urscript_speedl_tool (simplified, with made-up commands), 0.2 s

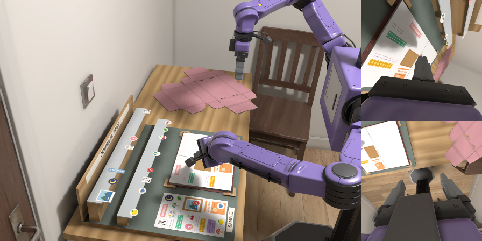R 233 634 1316, 0 100 0, 18 0 98, 94. L 77 818 1029, -30 69 66, -27 -73 63, 0. Base. Camera 919, 1 55 84, 100 -2 0

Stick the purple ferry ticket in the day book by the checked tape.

right: speedl(in_tool([0.000, 0.000, 0.000, 0.00, 0.00, 0.00]), a=5)
right: rq_move(0)
left: speedl(in_tool([-0.088, -0.107, -0.075, 0.36, -0.73, 0.78]), a=5)
left: rq_move(254)
set_base([0.000, 0.000, 0.00])
